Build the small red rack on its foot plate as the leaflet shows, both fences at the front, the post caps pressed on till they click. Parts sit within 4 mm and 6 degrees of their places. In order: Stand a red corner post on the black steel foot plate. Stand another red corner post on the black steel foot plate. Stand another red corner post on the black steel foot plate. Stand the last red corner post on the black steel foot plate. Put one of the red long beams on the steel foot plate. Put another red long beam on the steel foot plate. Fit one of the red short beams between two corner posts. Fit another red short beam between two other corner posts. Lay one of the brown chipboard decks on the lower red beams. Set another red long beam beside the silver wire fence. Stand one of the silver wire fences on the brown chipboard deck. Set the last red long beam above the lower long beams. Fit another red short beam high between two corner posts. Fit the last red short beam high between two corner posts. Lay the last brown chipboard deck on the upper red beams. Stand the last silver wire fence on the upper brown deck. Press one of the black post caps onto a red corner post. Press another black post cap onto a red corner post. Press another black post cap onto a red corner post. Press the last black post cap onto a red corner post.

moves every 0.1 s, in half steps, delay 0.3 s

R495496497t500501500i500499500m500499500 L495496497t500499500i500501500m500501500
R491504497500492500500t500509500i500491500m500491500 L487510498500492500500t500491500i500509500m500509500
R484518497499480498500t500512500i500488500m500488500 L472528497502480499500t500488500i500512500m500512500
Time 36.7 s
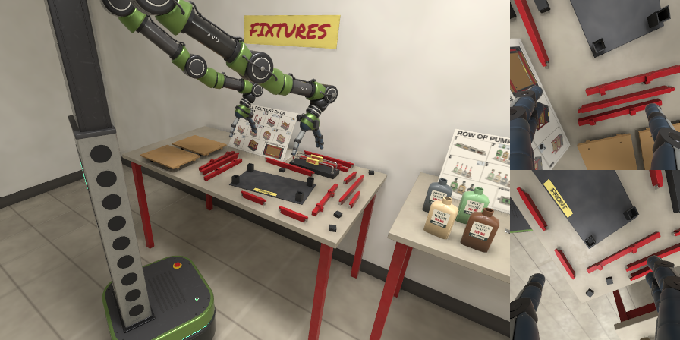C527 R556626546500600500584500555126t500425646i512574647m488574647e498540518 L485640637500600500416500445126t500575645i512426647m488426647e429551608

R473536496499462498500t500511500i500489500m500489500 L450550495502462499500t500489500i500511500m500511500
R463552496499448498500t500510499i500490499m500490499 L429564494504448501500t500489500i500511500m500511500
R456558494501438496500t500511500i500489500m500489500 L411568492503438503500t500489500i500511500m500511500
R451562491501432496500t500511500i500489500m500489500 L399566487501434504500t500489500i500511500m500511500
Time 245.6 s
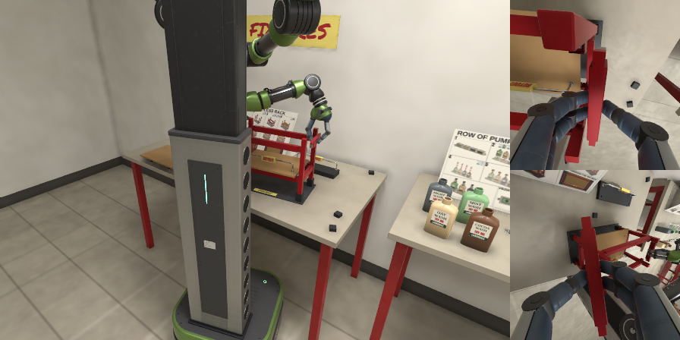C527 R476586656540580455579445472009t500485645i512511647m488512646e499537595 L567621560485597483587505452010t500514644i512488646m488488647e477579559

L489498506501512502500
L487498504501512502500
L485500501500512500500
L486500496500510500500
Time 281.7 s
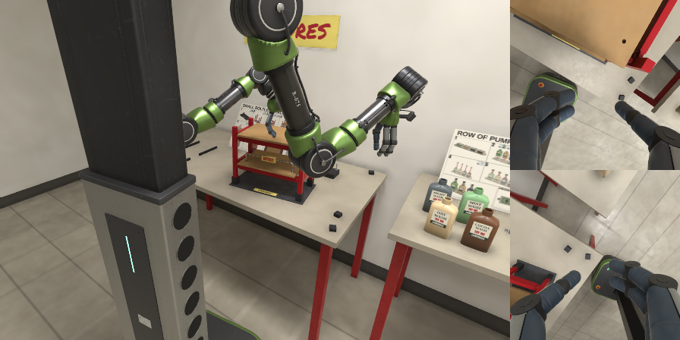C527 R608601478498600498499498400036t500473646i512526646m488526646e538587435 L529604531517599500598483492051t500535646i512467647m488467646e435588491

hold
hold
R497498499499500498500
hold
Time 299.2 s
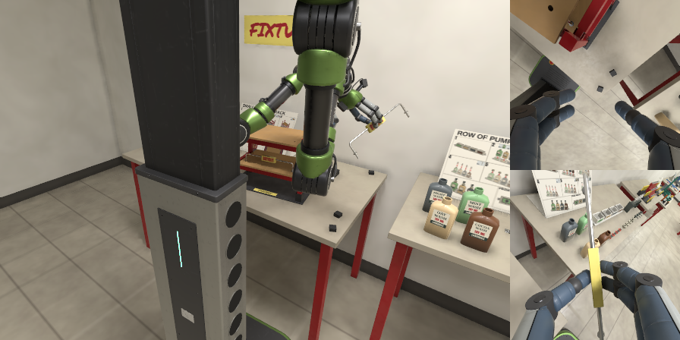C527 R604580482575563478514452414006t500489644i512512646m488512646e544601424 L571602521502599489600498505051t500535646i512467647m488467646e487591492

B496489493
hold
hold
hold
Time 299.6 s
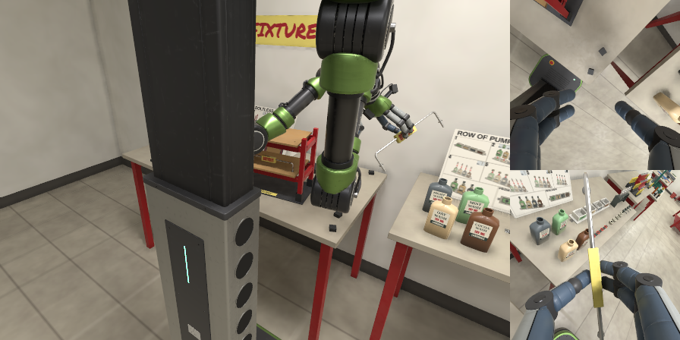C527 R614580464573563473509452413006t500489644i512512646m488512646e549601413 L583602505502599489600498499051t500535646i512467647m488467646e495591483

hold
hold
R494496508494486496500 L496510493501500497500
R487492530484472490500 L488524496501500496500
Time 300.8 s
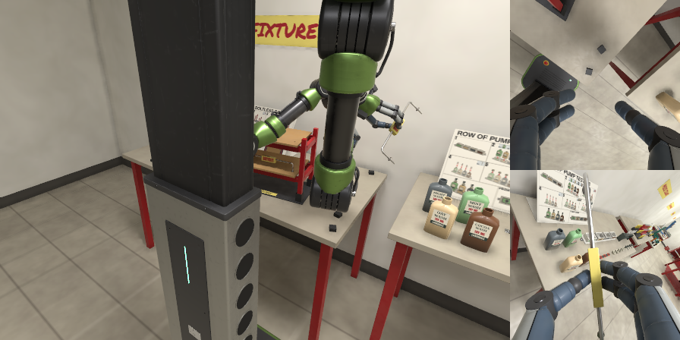C527 R609576480590544496532429438006t500489644i512512646m488512646e547601414 L578613504508599488600492500051t500535646i512467647m488467646e483597478

R461486580461432471500 L477560489501500491500
R461488578461430471500 L479558488501500491500
R458490577463430470500 L481556487502500493500
R456490578462432468500 L483554487502500493500
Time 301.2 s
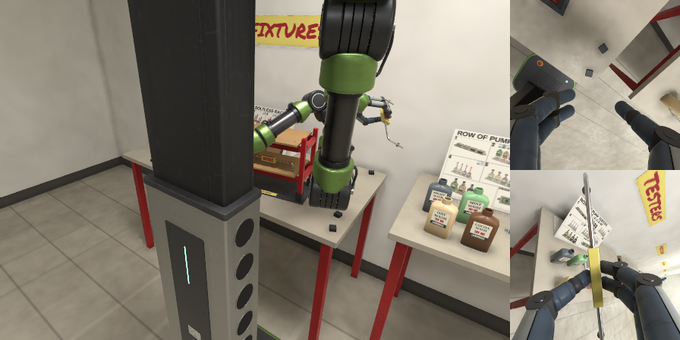C527 R604574493592532523538413469006t500489644i512512646m488512646e547601415 L575623502513599489599487500051t500535646i512467647m488467646e474599475

R454492576462432468500 L485554488
R452494577462432468500 L487550487503500495500
R449496574462432468500 L492548488
R446498573462432468500 L492546488
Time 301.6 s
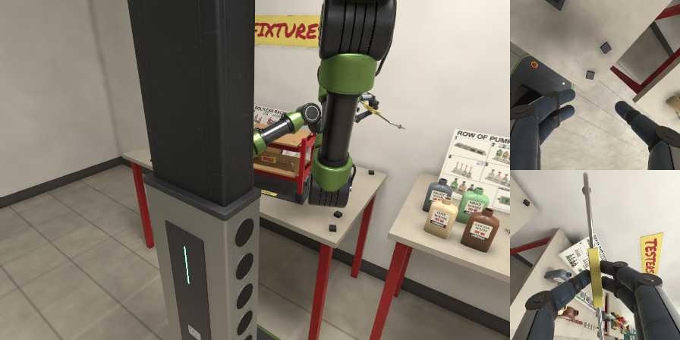C527 R597572507583525551527404502006t500489644i512512646m488512646e546600418 L572633501517598490598483500051t500535646i512467647m488467646e468601472

R443498569461432466500t500522489i500477488m500477488 L496542489502502499500
R442502568461432466500 L497540491
R440502566461432466500 L499538490
R439504564461432466500 L501536491503502501500
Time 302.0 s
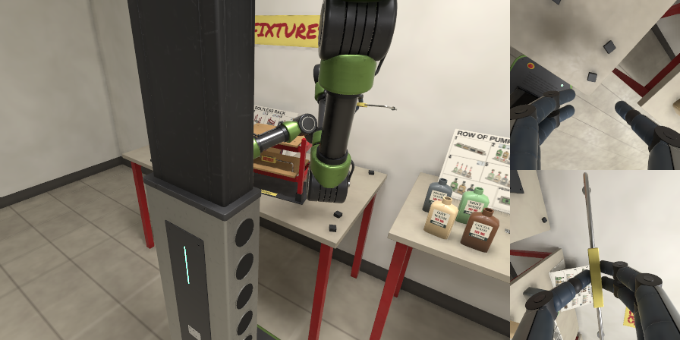C527 R589571520563525573504404529006t500489644i512512646m488511646e546599422 L571641499519598491598481500051t500535646i512467647m488467646e465601470

R436502561461432466500 L501534491503504501500
R435504559461434466500 L504532492501504504500
R435504557461434466500 L504530492501504504500
R434504556461434466500 L506528494501504504500
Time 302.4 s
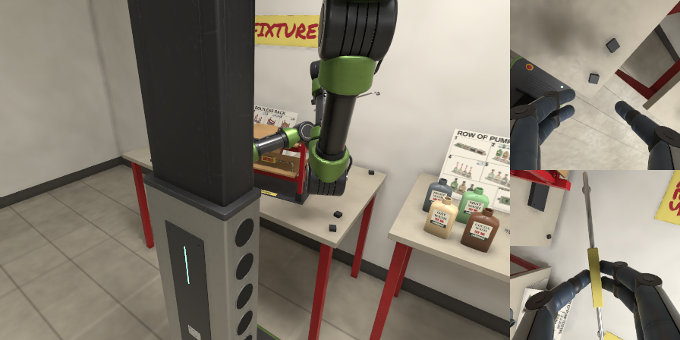C527 R579572531538533586472415545006t500489645i512511646m488511646e546597429 L571647498518598491598482498051t500535646i512467647m488467646e464601470

R433506552461432466500 L506526494501504504500
R432506550462432468500 L508524493501504504500
R432506548462432468500 L508524491502504506500
R432506548461434466500 L508524491
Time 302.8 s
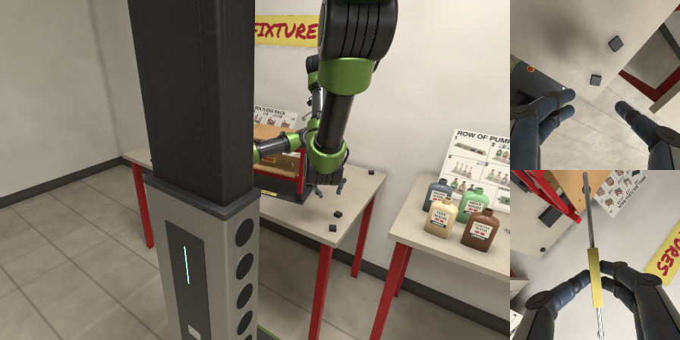C527 R568574541513548587441433545006t500489645i512511646m488511646e546594439 L572652497516598492599484496051t500535646i512467647m488467646e466601470

R433508545461434466500 L508522491504504505500
R432508544461434466500 L508520493504504505500
R431510540461432466500 L508516493504504505500
R432510537463432466500 L508516491502504506500
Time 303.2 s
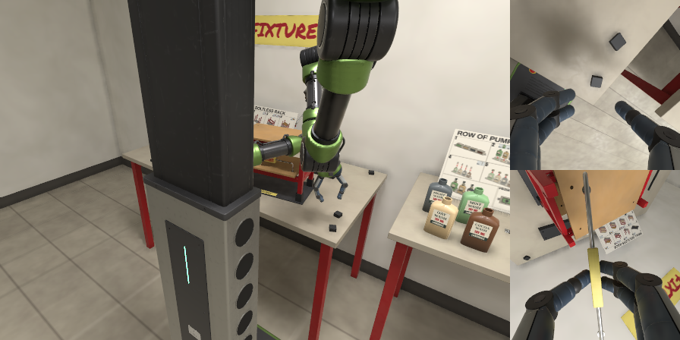C527 R557576549492565576416455530006t500489645i512511646m488511646e544588450 L573656496513599492599487494051t500535646i512467647m488467646e468601471

R434512537464432468500 L510516491502504506500
R434512535464432468500 L509514489504504505500
R433514533464432468500 L510512491504504505500
R434516530465432465500 L509512489504504505500
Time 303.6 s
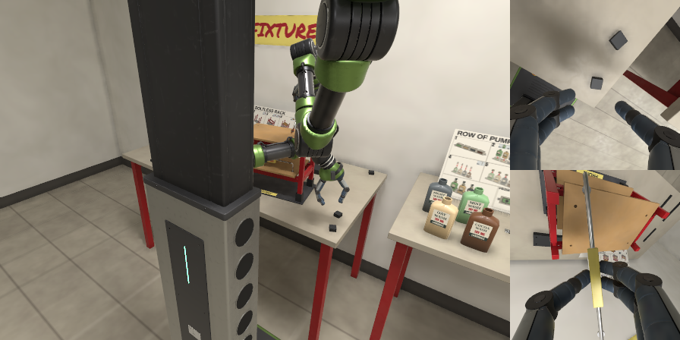C527 R546578556481582554403476503006t500489645i512512646m488511646e541581460 L575659495510599493599490491051t500535646i512467647m488467646e471600471

R435518528465432465500 L509510489504504505500
R437520527466432467500 L509510489504504507500
R436524523466432467500 L509510489504504507500
R438528523466432467500 L509510489506504504500
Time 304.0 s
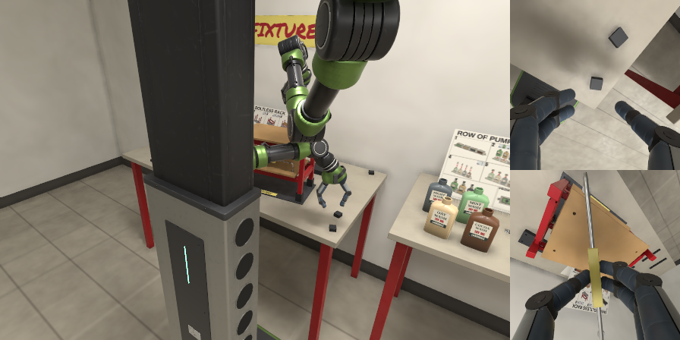C527 R535581561482594529405491469006t500489645i512512646m488511646e535572468 L576662494507600495599493489051t500535646i512467647m488467646e473600472

R441534519468432466500 L509512489506504504500
R442540517468432466500 L507516489506504504500
R447556513471438470500 L507528489504502505500
R454572509475446475500 L505542490504502505500
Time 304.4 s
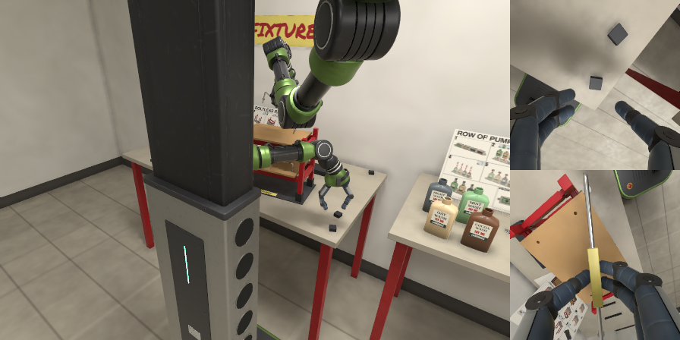C527 R525586565494600504423498437006t500489645i512512646m488511646e528564475 L578663492503600498599497486051t500535646i512467647m488467646e476599472

R470576504484462482500 L506552492
R485570501 L503558495
R495548497497492497500 L501544497
hold
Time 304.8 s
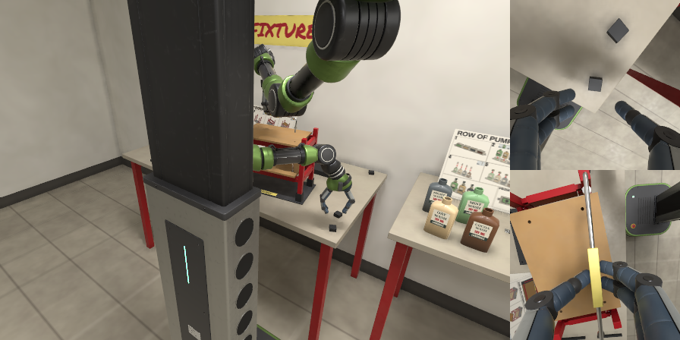C527 R517596567512599488448496415006t500489645i512511646m488511646e522558477 L579668491500600500599500485051t500535646i512467647m488467646e479599472

hold
hold
hold
hold
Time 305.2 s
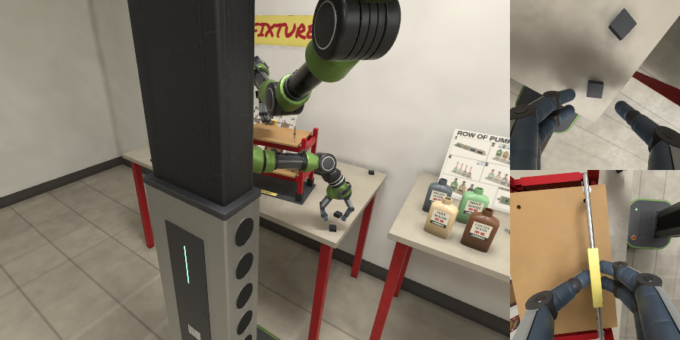C527 R516603568516598486453495412006t500489645i512511646m488511646e522558477 L579675491500600500599500485051t500535646i512467647m488467646e480598472

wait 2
R503498495 L503500497
hold
R503498495
hold
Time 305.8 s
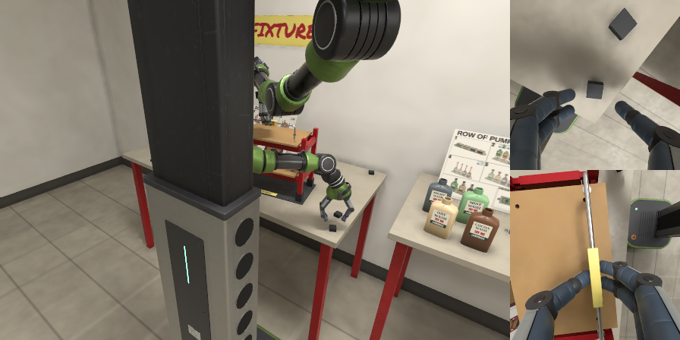C527 R516603568516598486453495412006t500489645i512511646m488511646e522558477 L579675491500600500599500485051t500535646i512467647m488467646e480598472

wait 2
R501498497
R503502501500498500500
R505506503
R503508503
R502512499
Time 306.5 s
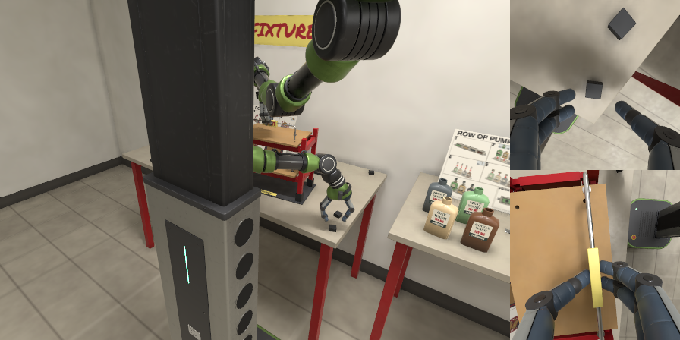C527 R517604568516598486453495412006t500489645i512511646m488511646e522559477 L579675491500600500599500485051t500535646i512467647m488467646e481598472

R499512498
R501514496
R501514496
R501514496
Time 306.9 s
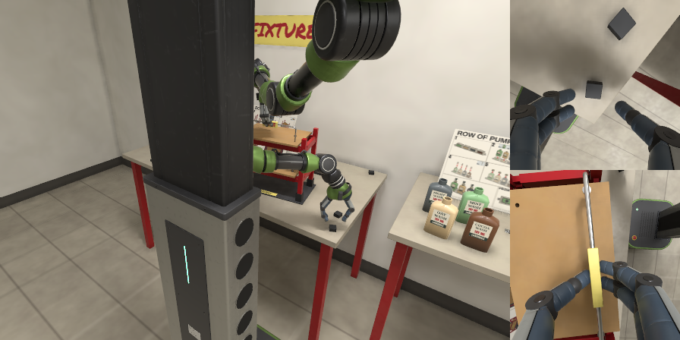C527 R517606568516598486453495412006t500489645i512511646m488511646e523558477 L579675491500600500599500485051t500535646i512467647m488467646e481598472

R501512497
R499512498
R499512498
R499512498
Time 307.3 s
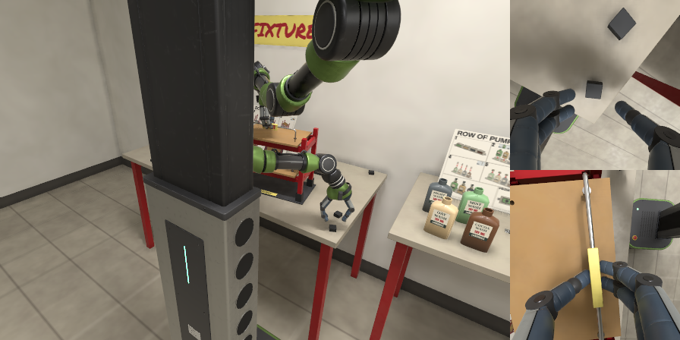C527 R517608568516598486454495412006t500489645i512511646m488511646e523559477 L579675491500600500599500485051t500535646i512467647m488467646e481598472

R501512496
R501512496
hold
hold
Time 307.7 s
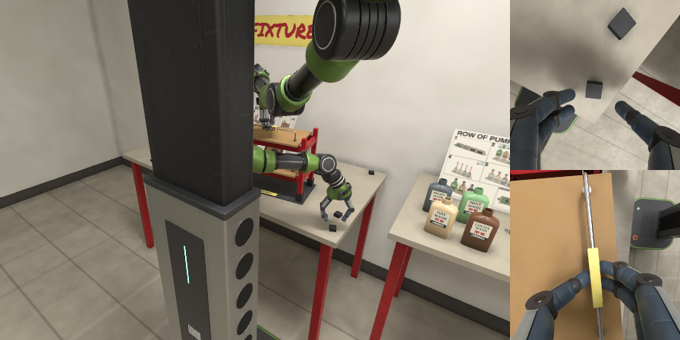C527 R517611568516598486453495412006t500489645i512511646m488511646e523558477 L579675491500600500599500485051t500535646i512467647m488467646e481598472

hold
R501498497
hold
hold
hold
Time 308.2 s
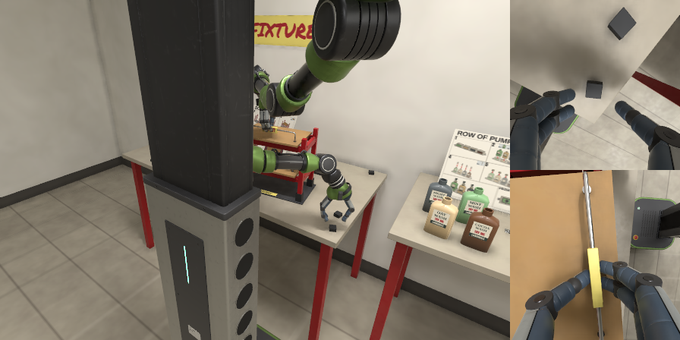C527 R517611568516598486453495412006t500489645i512511646m488511646e523559477 L579675491500600500599500485051t500535646i512467647m488467646e481598472

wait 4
Rt500518492i500481491m500481490 L500524500500502500500t500496500i500503500m500503500
R501502497t500507497i500493497m500492497 L498548501500506500500t500495500i500505500m500505500
Rt500499500i500501500m500501500 L497564503t500495500i500505500
Rt500498500i500502500m500502500 L498564501t500495500i500505500m500505500
Rt500497500i500503500m500503500 L500546500t500495500i500505500m500505500
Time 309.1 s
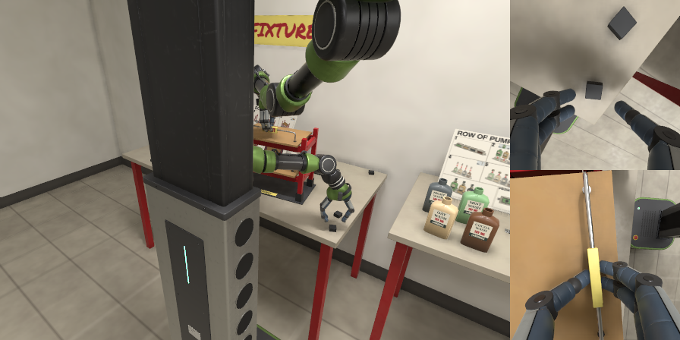C527 R517611568516598486454495412006t500488645i512512646m488511646e523558477 L579678491500600500599500484046t500532646i512469647m488469646e482598473

R501500496t500496500i500504500m500504500 Lt500494500i500505500m500505500
Rt500488500i500511500m500511500 Lt500495500i500505500m500505500
Rt500481500i500518500m500518500 Lt500495500i500505500m500505500
Lt500495500i500505500m500505500
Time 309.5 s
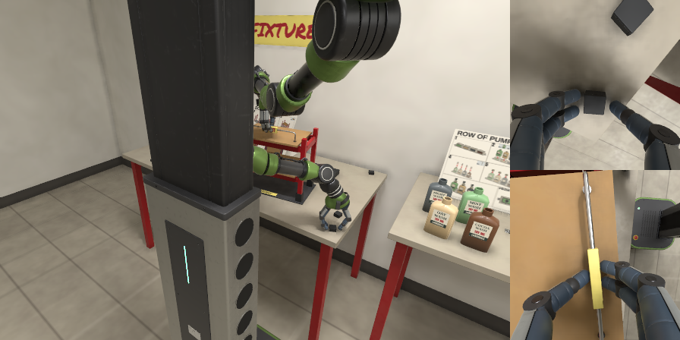C527 R517612568516598486453495412013t500485645i512515646m488515646e523558477 L579687491500600500598500482034t500526646i512475647m488474646e485597474

Rt500490500 Lt500494500i500505500m500505500
Ri500504500 Lt500497500i500505500m500505500
Lt500494498i500504499m500503499
L499498498t500484493i500512495m500511496
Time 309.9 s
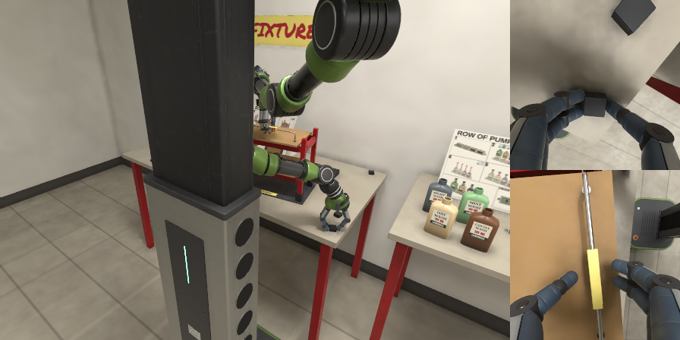C527 R517612568516598486453495412048t500467645i512532646m488532646e523559477 L579687491500600500598500482025t500521646i512480647m488479647e485597474

R499496498 L499492498t500474487i500519492m500519492
R499482498 L499474498t500473486i500522491m500521491
R499462498 L499452498i500523491m500522491
R499432496 L499418498t500475488
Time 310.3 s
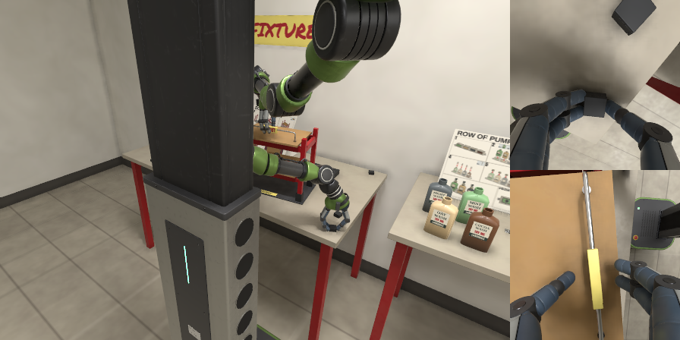C527 R517612568516598486453495412050t500466645i512533646m488533646e523559477 L579687491500600500598500482021t500519645i512480647m488480646e485597474

R505412496 L494392502500498500500i500523490
R534416493497504503500 L469382521497490497500
R569436492493506504500 L434390543494480496500
R600462490492510507500 L405406563491472492500
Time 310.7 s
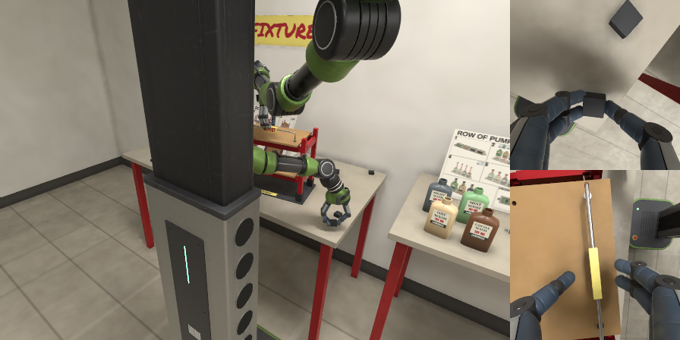C527 R517603568516598487454495412050t500466645i512533646m488533646e522558477 L579676491500600500598500482021t500518644i512480647m488480646e481598473

R616480487492510507500 L390420574489468493500
R625496482492512507500 L383430579489464493500
R625508477494512506500 L381432579492464494500
R623518472496512506500 L380430578495462497500
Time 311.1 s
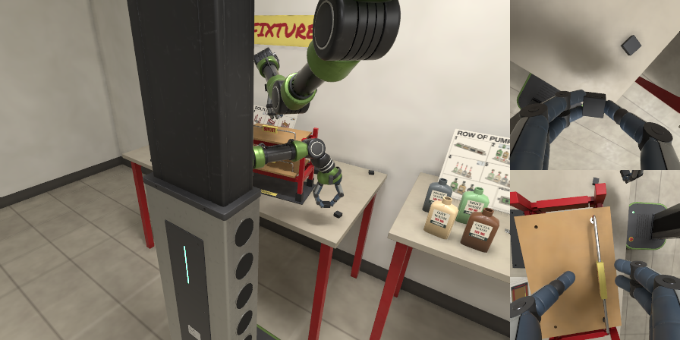C527 R530595567512598483450491414050t500466645i512533646m488533646e529558479 L567660500505600496600495495021t500518644i512480647m488480646e466601471

R617526465497512505500 L384426576496462499500
R613538458499510504500 L386422576496462501500
R605544455503510503500 L390418576497462503500
R597554451505510503500 L393414578499462504500
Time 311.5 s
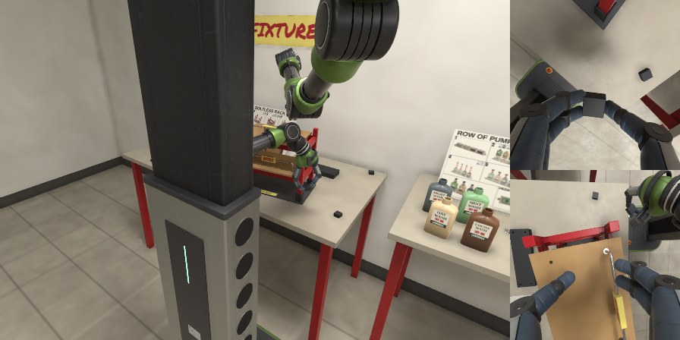C527 R550598564507597479445486418050t500466645i512533646m488533646e540562477 L548648513509599493598492516021t500518644i512480647m488480646e454602465

R590560447505510503500 L396412581500462506500
R582568441507510502500 L398410580501462508500
R572576438507510502500 L399410582501462508500
R565582434508508499500 L402410585501462508500
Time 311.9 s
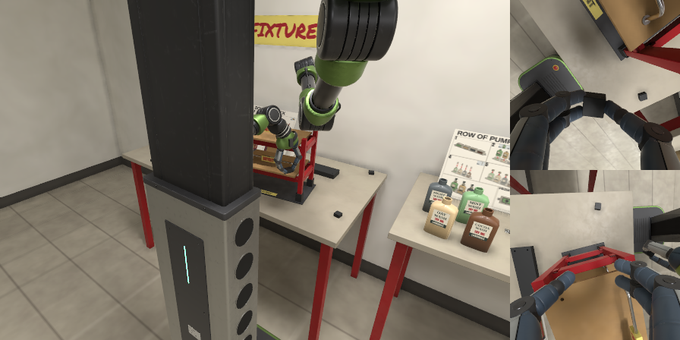C527 R566606557504598480440487421050t500466645i512533646m488533646e548571470 L531635526509599493593494536021t500518644i512480647m488480646e451602462

R557588431508508499500 L403412589501462508500t500476489m500523490
R549592427509510501500 L404414593501462508500
R543596425509510501500 L406416597501464508500
R540600424511510501500 L405420601499464511500
